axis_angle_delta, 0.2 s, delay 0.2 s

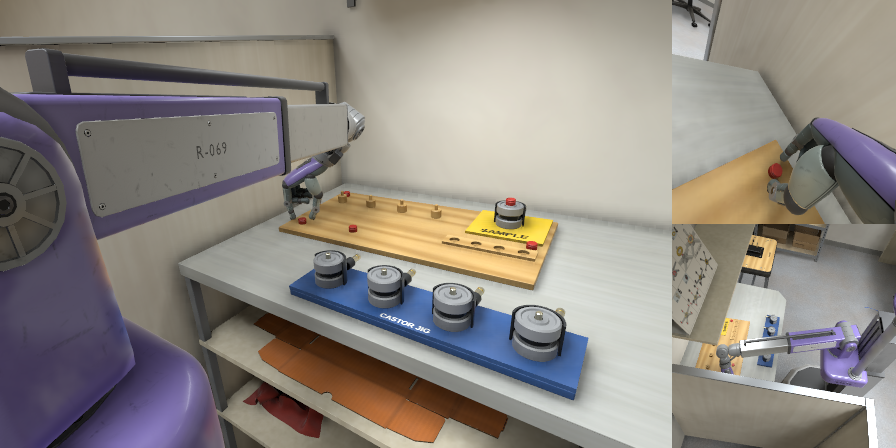R 681 279 35, 0 0 -100, -48 88 0, 13, tips 15 25 122, 15 70 123, 6 36 87, -8 31 79, -19 32 71. Base. Camera 28 -292 365, 75 54 -39, 57 -82 -7

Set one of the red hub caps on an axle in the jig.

position: 0.0 0.0 -0.9; rotation: 0.12 -0.96 -0.27 0.1; gripper: 0.3; thumb: 0.0 0.9 0.0; index: 0.0 -0.1 0.0; middle: 0.0 0.0 0.0; ring: 0.0 0.0 0.0; little: 0.0 0.0 0.0
base: 0.0 0.0 0.0
